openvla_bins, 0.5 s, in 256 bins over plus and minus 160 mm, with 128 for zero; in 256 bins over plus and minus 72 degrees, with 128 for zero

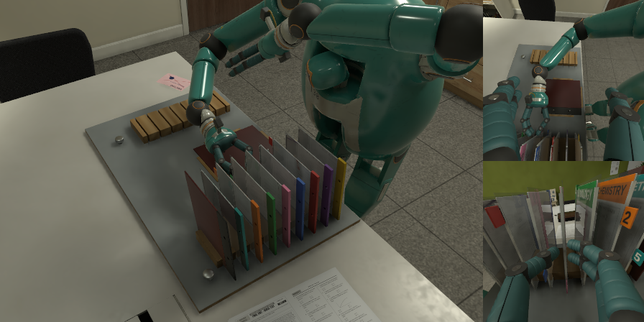R 5 18 1183, 56 66 -50, -83 44 -35, 12, tips 0 -15 145, 12 14 147, -12 14 147. L 38 -251 1113, -39 12 91, 84 -37 40, 126, tips 0 75 145, 12 -74 147, -12 -74 147. Base. Camera 947, 0 -74 -67

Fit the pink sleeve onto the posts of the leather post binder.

137 139 120 128 128 128 0 128 131 128 128 122 128 128 123 128 128 128 128 128 128 128 255 128 128 128 128 128 128 128 128 128 128 128 128
